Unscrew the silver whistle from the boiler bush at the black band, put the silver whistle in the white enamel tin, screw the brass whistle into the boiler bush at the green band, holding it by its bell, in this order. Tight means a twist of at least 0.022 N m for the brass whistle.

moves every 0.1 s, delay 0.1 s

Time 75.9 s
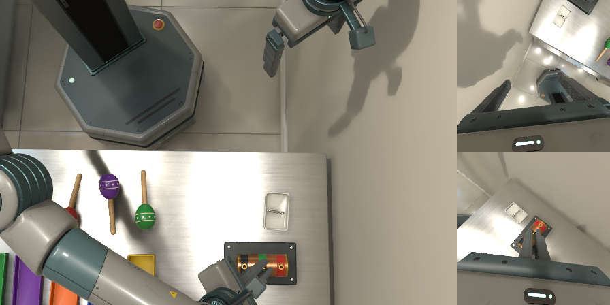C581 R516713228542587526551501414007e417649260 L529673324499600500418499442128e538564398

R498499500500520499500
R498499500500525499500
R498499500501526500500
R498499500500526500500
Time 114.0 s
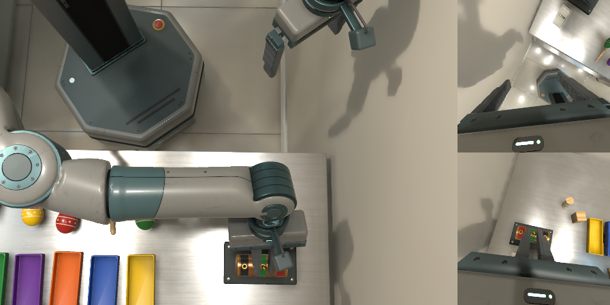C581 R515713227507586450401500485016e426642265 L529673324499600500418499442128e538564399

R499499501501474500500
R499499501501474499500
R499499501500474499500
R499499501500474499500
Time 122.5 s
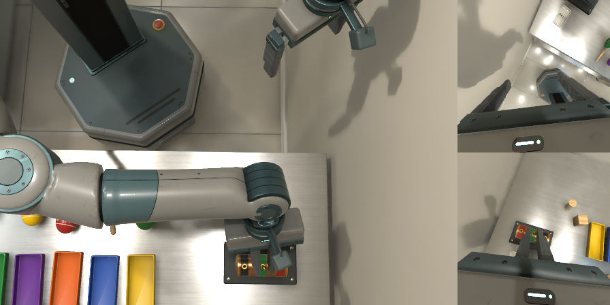C581 R515713227511586451402499478016e422640262 L530673324499600500418499442128e538564399

R499498501500474499500
R498498501500474499500
R499498501500474499500
R499499501501474500500
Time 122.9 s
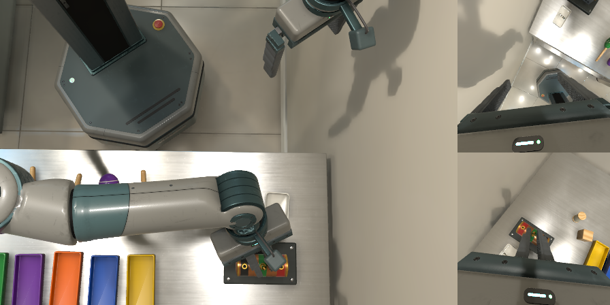C581 R515713227523586455411500453016e415640258 L529673324499600500418499442128e538564399

R499499501501474500500
R499499501500474500500
R499499501500474499500
R499499501500474499500
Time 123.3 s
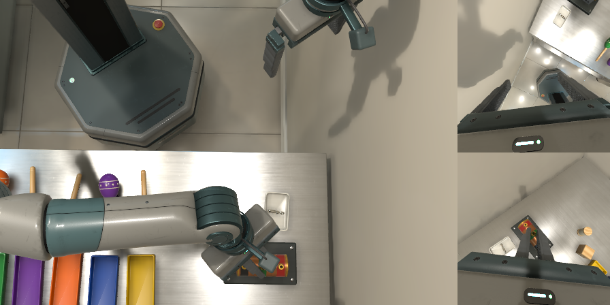C581 R516713227536587466432500427016e406641252 L529673324499600500418499442128e538564399

R499499500500474499500
R499498501500474500500
R499499501500474500500
R499499501500474500500
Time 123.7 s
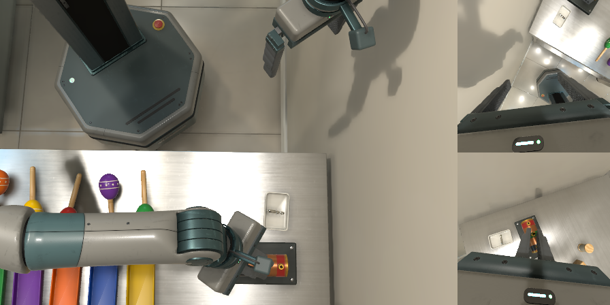C581 R516713227544587476453500412016e402642251 L529673324499600500418499442128e538564399

R499499501500474499500
R499498501500474499500
R498498501500474500500
R498499502500474500500
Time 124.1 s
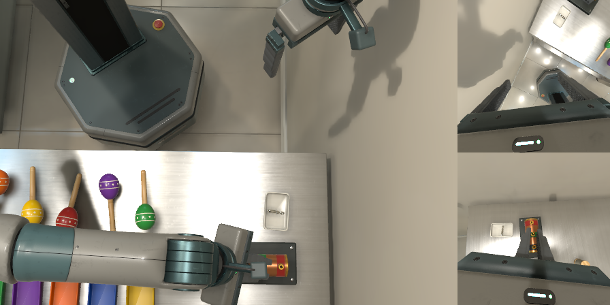C581 R516713227549587492484500401016e399644250 L529673324499600500418499442128e538564399

R499499502500474500500
R499499502500474499500
R499498502500474499500
R499499502500474500500
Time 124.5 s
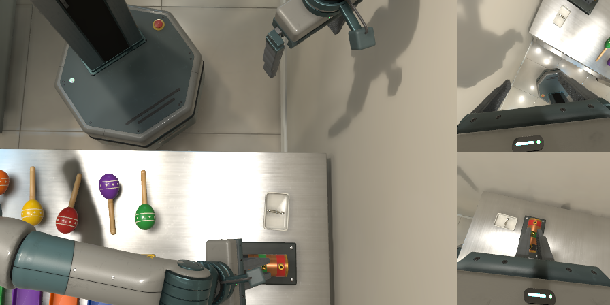C581 R516713228549587507514500401016e402647252 L529673324500600500418499442128e538564399

R499499502500474500500
R499499501499474500500
R498499502499477500500
hold
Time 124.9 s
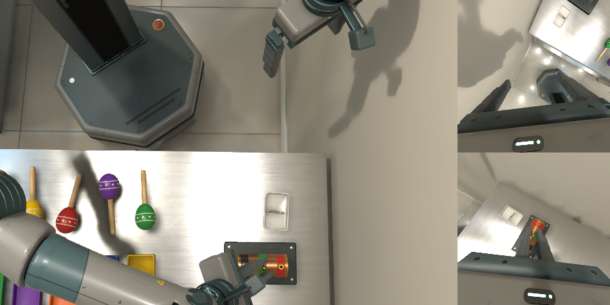C581 R516714228545587521542500409016e413648257 L529673324500600500418499442128e538564399

R498498502500493500500
hold
R497498501500500500484
hold
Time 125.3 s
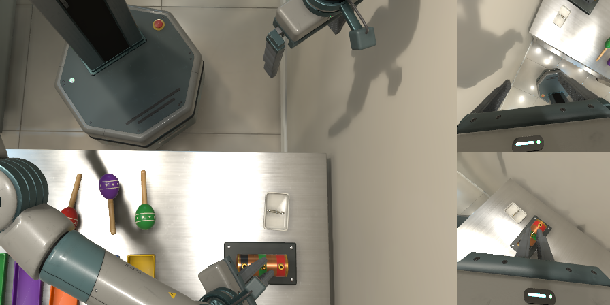C581 R516713228543587526551501414015e417647259 L529673324499600500418499442128e538564399

R498499500
hold
R498499500499504500500
R498499499499511500500
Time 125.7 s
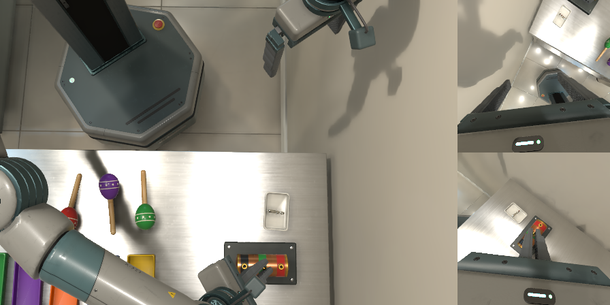C581 R516713228543587525550500413007e416647259 L529673324499600500418499442128e538564399

R498499500500519500500
R498499499500524500500
R498499499500526500500
R498499500500526500500
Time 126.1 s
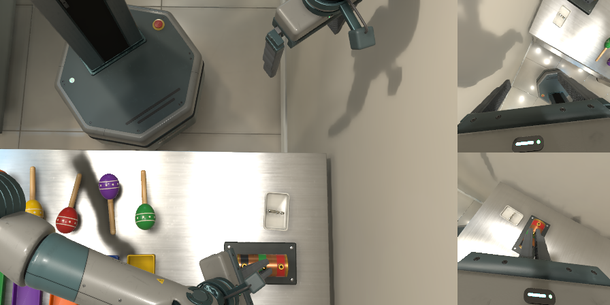C581 R516713228548587514529500404007e406648253 L529673324499600500418499442128e538564399

R498499500500526500500
R498499500501526500500
R498499500501526500500e493488496
R498499500501526500500
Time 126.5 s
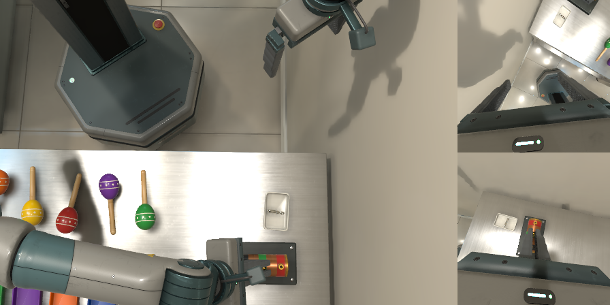C581 R516713228550587499499500400007e400645250 L529673324499600500418499442128e538564399

R498499500500526500500
R498499500500526500500
R498499500500526500500
R498499500501526500500
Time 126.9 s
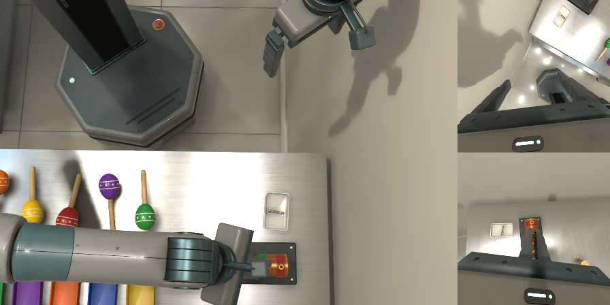C581 R516713227547587484470499405007e400641250 L529673324499600500418499442128e538564398

R498499500501526500500
R498499500501526500500
R498499500500526500500
R498499500500526500500
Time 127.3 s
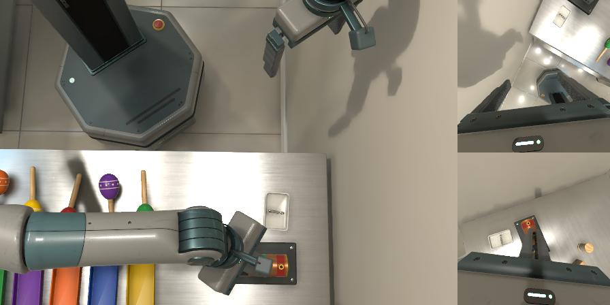C581 R516713227540587471443499418007e404639252 L529673324499600500418499442128e538564398

R498499500500526499500
R498499500500526499500
R498499501500526499500
R498499501501526500500
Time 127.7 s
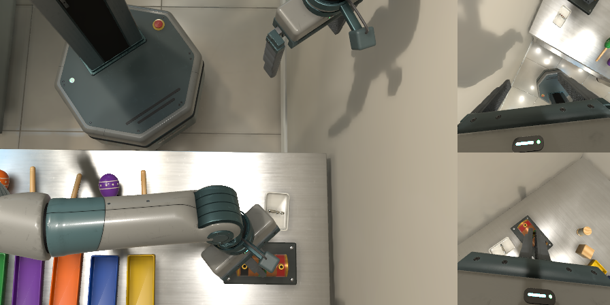C581 R516713227530587460421500439007e411638255 L529673324499600500418499442128e538564398

R498499501500526500500
R498499501500525500500
R498499501500525499500
R498500501500525499500
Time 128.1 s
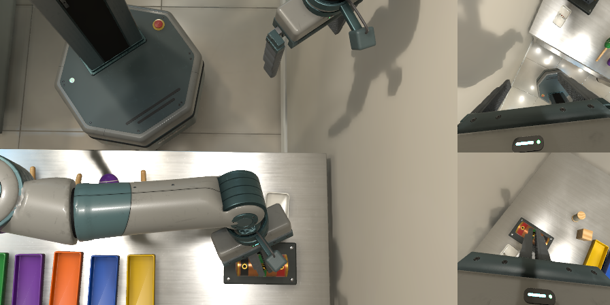C581 R515713227517587453407499465007e419639260 L530673324499600500418499442128e538563398

R498500501500526499500
R498500501500526500500
R498500501501526500500
R498500501500525500500
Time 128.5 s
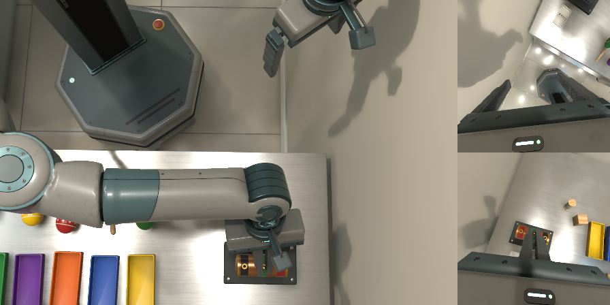C581 R515713227502587450400499494007e429640268 L529673324500600500418499442128e538563398

R498500501500525499500
R498500501500525499500
R498500501500522499500
R498500501500514499500
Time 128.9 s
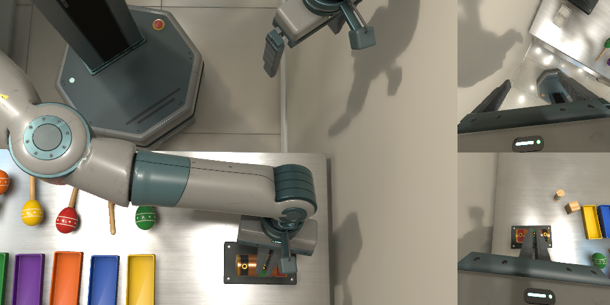C581 R515713227490587451402499519007e437641276 L529673324500600500418499442128e538564398

hold
hold
hold
R498500501500500500500
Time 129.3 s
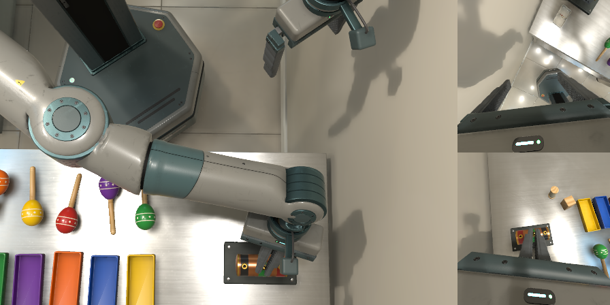C581 R515713227486587452404500528007e443642282 L529673324500600500418499442128e538564398

hold
hold
hold
R499500501500499499510
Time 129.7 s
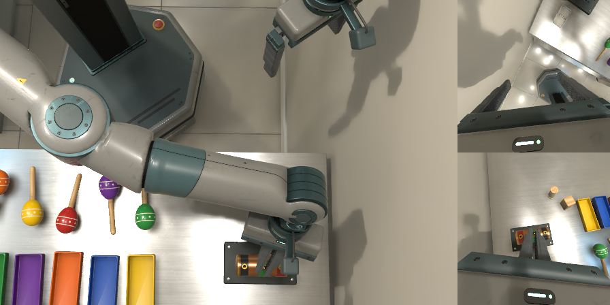C581 R515713227485586452404500529007e443642283 L530673324499600500418499442128e538564398

R499500501500499499509
hold
hold
R497497501500499500500
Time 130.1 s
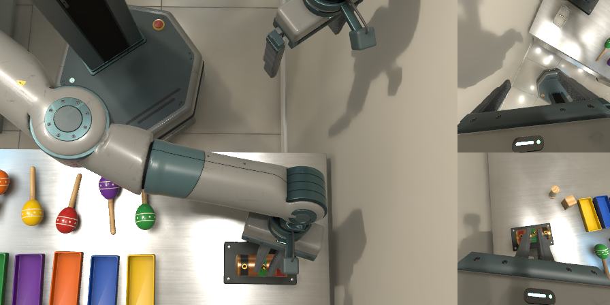C581 R515714227486587452404500528016e443642282 L530673324499600500418499442128e538563398

R497498501500492500500
R498498500500484500500
R497499500500478500500
R498499500501475500500
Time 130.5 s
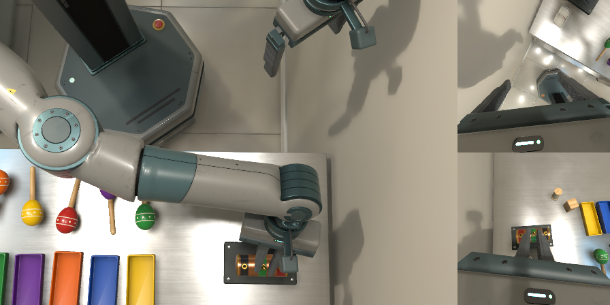C581 R515713227493586450401500515016e437641275 L530673324499600500418499442128e538563398

R498499501501474500500
R499499502501474500500
R499499502500474500500
R499499501500474500500
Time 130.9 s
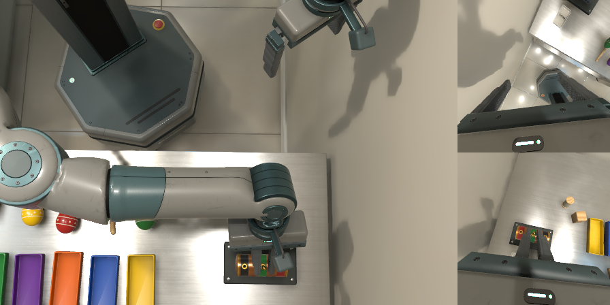C581 R515714227507586450401500485016e426640265 L529673324499600500418499442128e538564398

R499498500500474499500
R499498500501474499500
R498499501501474500500
R499499501501474500500
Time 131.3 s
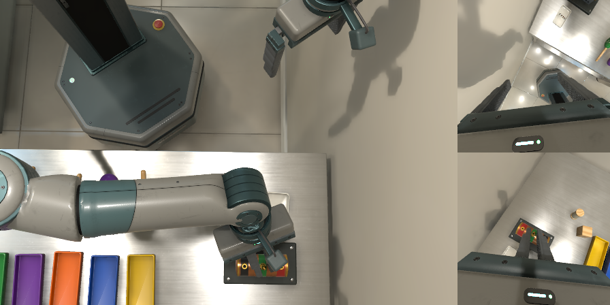C581 R515713227520586454408500460016e419639260 L529673324499600500418499442128e538564398

R499499501500474500500e479498487
R499499501500474499500
R499498501500474499500
R498499501500474500500
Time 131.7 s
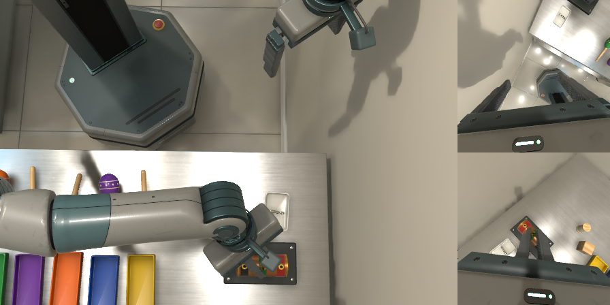C581 R516713227534586463427500432016e409638254 L530673324499600500418499442128e538564398

R498499501501474500500
R499499501501474500500
R499499501500474499500
R499498501500474499500
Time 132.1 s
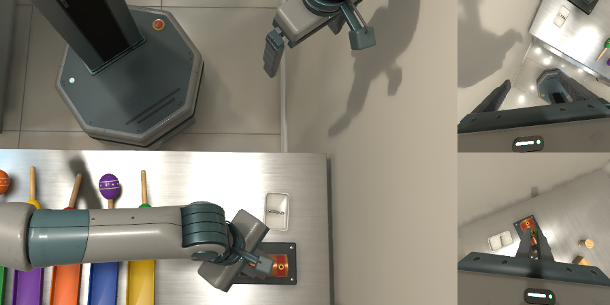C581 R516714227543587475450500414016e403639251 L529673324499600500418499442128e538564398

R499498501500474499500
R499498501500474500500
R499499501500474500500
R499499501500474500500
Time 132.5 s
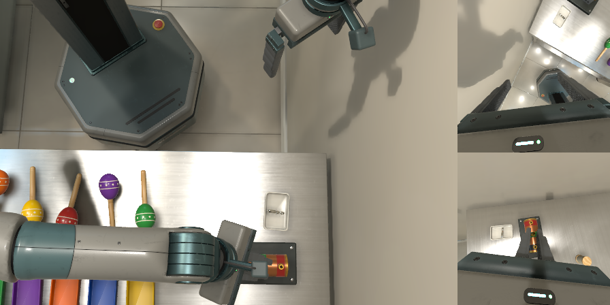C581 R516713227548587489477500403016e400641250 L529673324499600500418499442128e538564398

R499499501500474499500
R499499502500474499500
R498499502500474499500
R498499502500474500500
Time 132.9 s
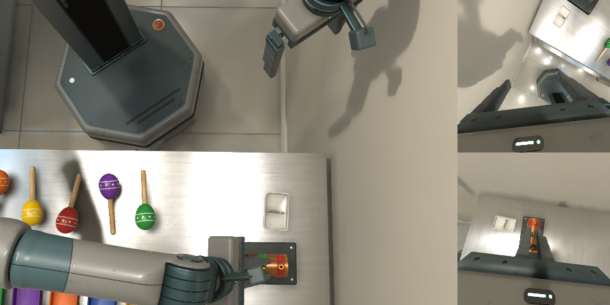C581 R516714228550587504507500400016e401645251 L529673324500600500418499442128e538564398

R499498502500474500500
R499499502500474500500
R499499501499474500500
R499499502499475500500
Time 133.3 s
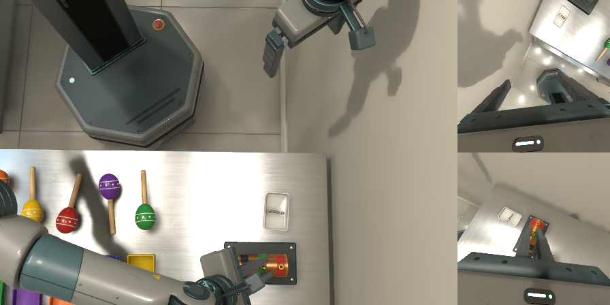C581 R516713228547587517532501405016e406647253 L529673324500600500418499442128e538564398

R498499502499481500500
R498499503
hold
R498498502500499500484
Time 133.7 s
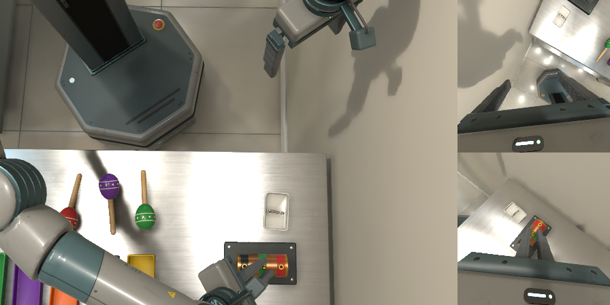C581 R516714228543587525551500414016e416647259 L530673324499600500418499442128e538564398

hold
hold
hold
R498498500500501499500
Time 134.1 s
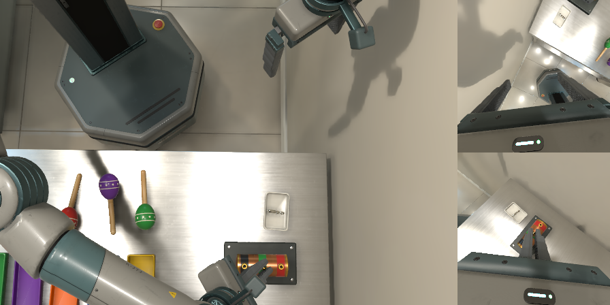C581 R516714228542587526551501414007e417647260 L529673324499600500418499442128e538564398

R498498500500508499500
R498498499500516500500
R498498499500523500500
R498498500500525499500
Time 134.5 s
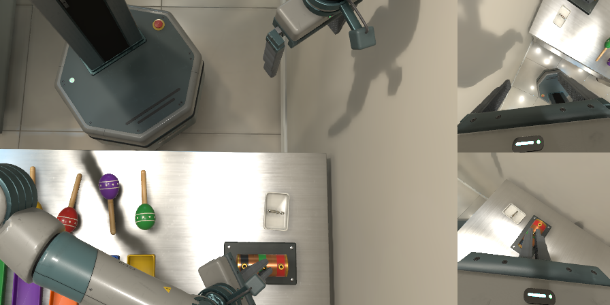C581 R516714228545587519539500408007e410647256 L529673324499600500418499442128e538564398

R498498500500526499500
R498498500500526500500
R498498500501526500500
R498498500501526500500
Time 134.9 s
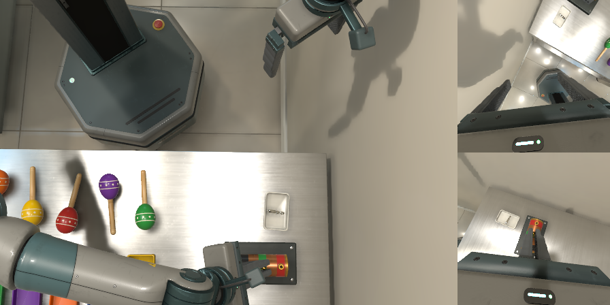C581 R516714228549587505510500401007e401645251 L529673324499600500418499442128e538564398

R498498500501526500500
R498498500500526500500
R498498500500526500500
R498498500501526500500
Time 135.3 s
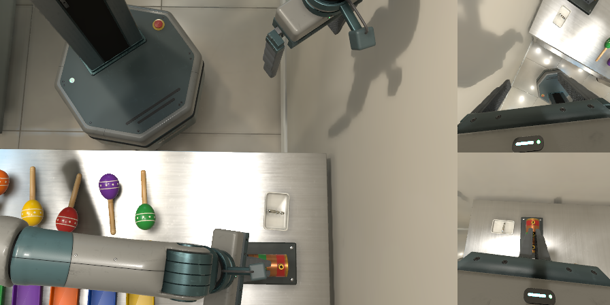C581 R516714228549587490480499402007e400641250 L529673324499600500418499442128e538564398

R498498500501526500500
R498498500501526499500
R498498500500526499500
R498499500500526500500e519494508
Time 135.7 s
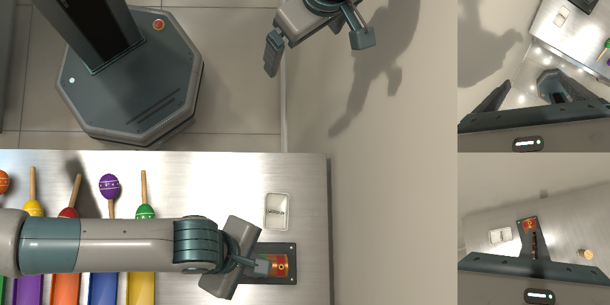C581 R516714227544587476452500412007e402639251 L529673324499600500418499442128e538564398

R498499500501526500500
R498499500501526500500
R498499500500526499500
R498499501500526500500
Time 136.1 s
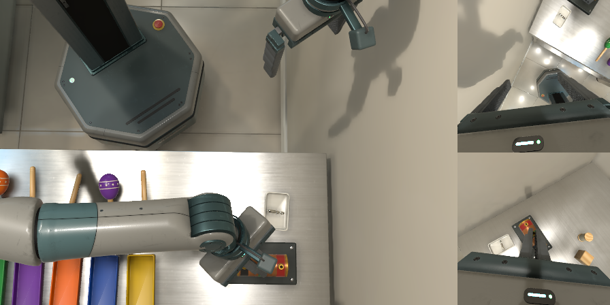C581 R516714227535587464428500430007e408637254 L529673324499600500418499442128e539563398

R498499501500526500500
R498499501500526500500
R498499501500525499500
R498499501500525499500
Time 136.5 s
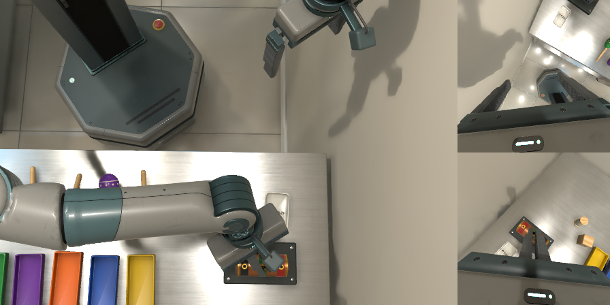C581 R515714227522587455411499455007e417637258 L530673324499600500418499442128e538563398

R498499501501525499500
R498499501501526499500
R498499501500526499500
R498499501500526500500
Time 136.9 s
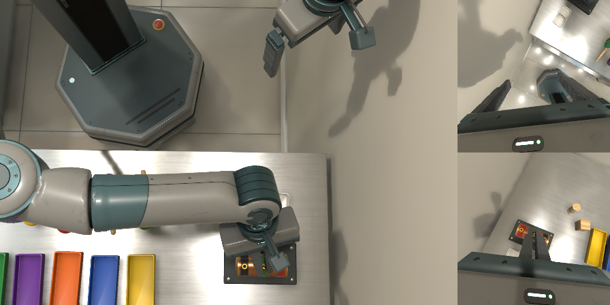C581 R515713227510587451402500479007e423638263 L529673324500600500418499442128e538563398

R498499501500526500500
R498499501500525499500
R498499501500525499500
R498499501500524499500
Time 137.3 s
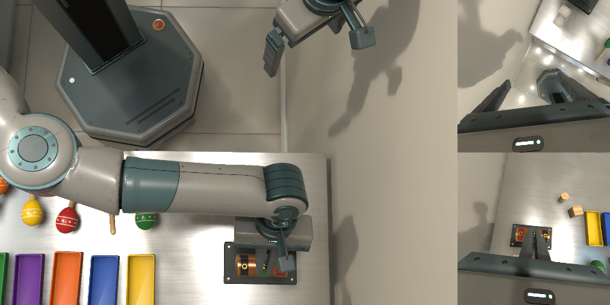C581 R515713227494587451401500512007e436640274 L529673324500600500418499442128e538563398

R498499501500518499500
hold
hold
R498499501500501499500
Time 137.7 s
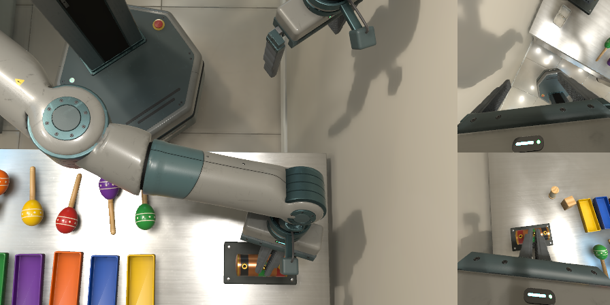C581 R515713227486587452404500528007e443641282 L530673324499600500418499442128e538563398

hold
R498499501500500500500
hold
hold
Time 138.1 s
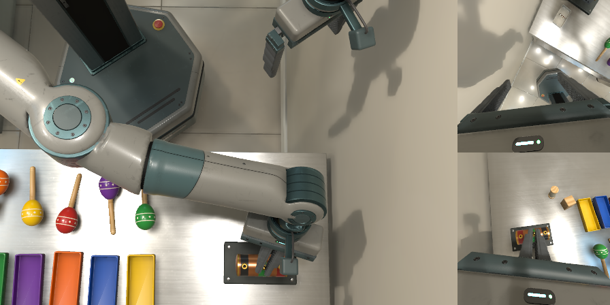C581 R515713227486587452404500528007e443641283 L529673324499600500418499442128e538563398

hold
R499499501500500499510
R499499501500500499509
R498499501
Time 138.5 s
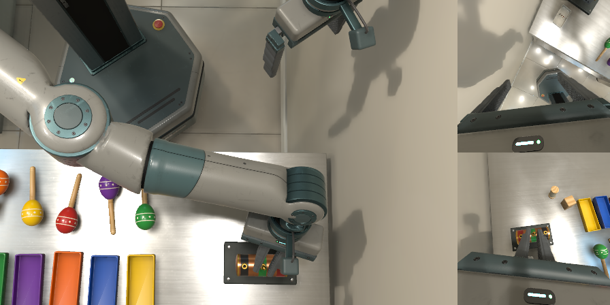C581 R515714227486587452404500528016e443641283 L530673324499600500418499442128e538563398

R497499501500500500500
R497498500500496500500
R497498500500488500500
R497498500500481500500
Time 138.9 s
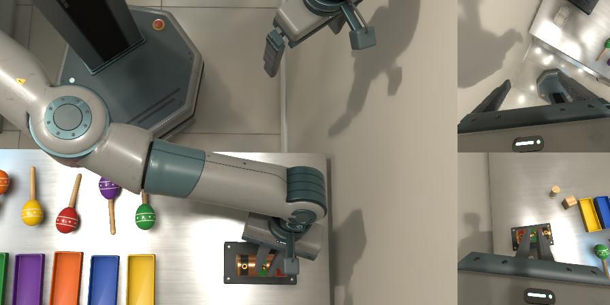C581 R515714227488587451403500524016e441641280 L530673324499600500418499442128e538563398

R497499501500476500500
R498499501500474500500
R499499502501474500500
R499498501501474500500
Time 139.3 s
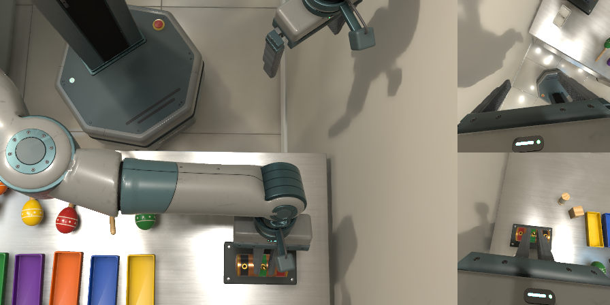C581 R515714227502586450400500496016e430639269 L529673324499600500418499442128e538563398

R499498501501474500500
R498499500500474499500
R498499501500474499500
R498499501500474499500e476496482
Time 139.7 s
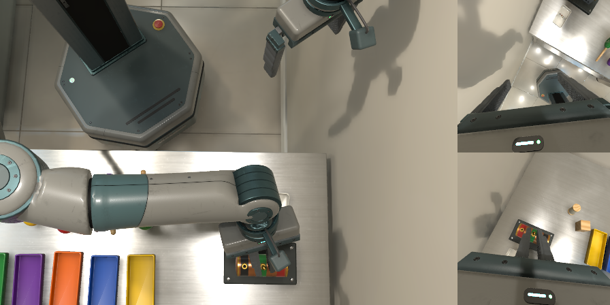C581 R515714227516586452406500467016e420638261 L530673324499600500418499442128e539563398

R499499501501474500500
R499499501501474500500
R499499501501474500500
R499498501500474500500
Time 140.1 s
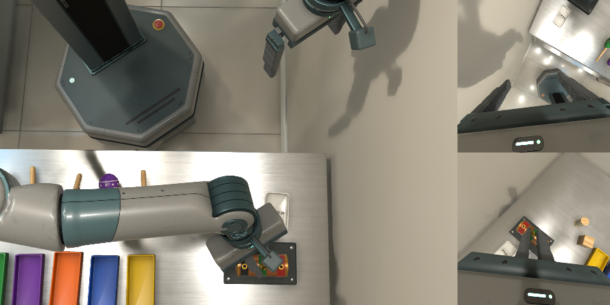C581 R515714227529587460419500441016e412636255 L529673324499600500418499442128e539563398

R499499501500474499500
R499499501500474499500
R498499500500474499500
R499498501500474500500
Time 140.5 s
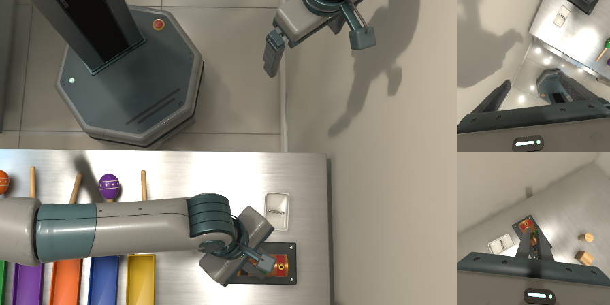C581 R516714227540587470440500420016e405637252 L529673324499600500418499442128e539563398

R499498501500474500500
R499499501500474500500
R499499501500474500500
R499499501500474499500
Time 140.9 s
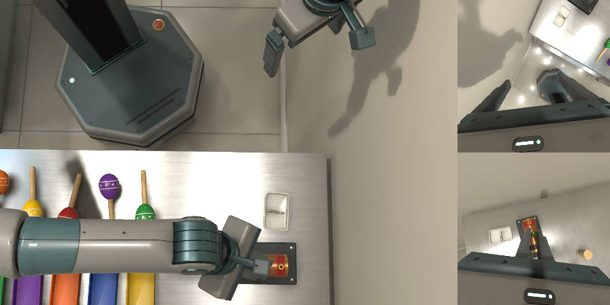C581 R516714227547587483467500406016e401639250 L529673324499600500418499442128e539563398

R499498501500474499500
R498499501500474499500
R499499502500474500500
R499499502500474500500
